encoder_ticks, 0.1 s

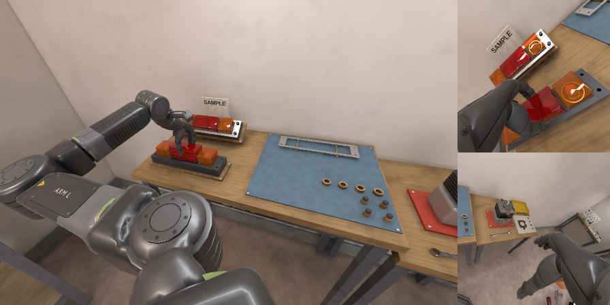R joints 122 26 -71 102 -95 107 -106, 431 -57 337, 0 0 -100, 100 0 0, 96, tips 15 -12 123, 21 106 124, 4 106 125, -13 107 122, -28 104 102. L joints 98 140 -84 106 81 -69 13, 91 690 83, -10 -6 -99, -67 -73 11, 52, tips 15 -14 124, 23 -81 125, 6 -81 125, -10 -43 55, -22 -42 51. Torso joints 247. Base. Head 69 36. Camera 62 85 485, 25 76 -61, 93 -36 -7
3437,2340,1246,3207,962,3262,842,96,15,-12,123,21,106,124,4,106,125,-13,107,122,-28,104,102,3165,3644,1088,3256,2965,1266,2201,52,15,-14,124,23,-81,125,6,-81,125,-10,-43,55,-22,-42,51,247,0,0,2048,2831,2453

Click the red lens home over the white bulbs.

3437,2340,1246,3207,962,3262,842,96,15,-12,123,21,106,124,4,106,125,-13,107,122,-28,104,102,3169,3646,1085,3261,2964,1271,2205,37,18,-53,112,22,-60,122,5,-61,120,-10,-44,55,-21,-41,51,247,0,0,2048,2830,2453
